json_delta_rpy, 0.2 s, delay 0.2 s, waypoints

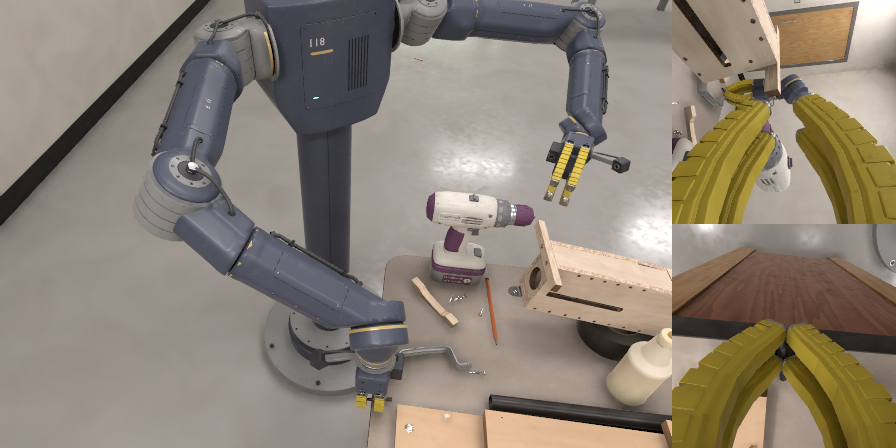R 656 -221 5, 0 0 -100, -81 58 0, 0. L 550 253 239, 55 -84 -2, 1 -2 100, 17. Camera 989 -453 852, -64 31 -70, 45 89 -1

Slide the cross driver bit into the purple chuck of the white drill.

{"right": {"position": {"x": -3.6, "y": -2.7, "z": 0.0}, "rotation": {"roll": -0.1, "pitch": 0.1, "yaw": 0.3}}, "left": {"position": {"x": -0.7, "y": -0.5, "z": 0.6}, "rotation": {"roll": 0.0, "pitch": 0.1, "yaw": 0.8}, "grip": 0.15}}
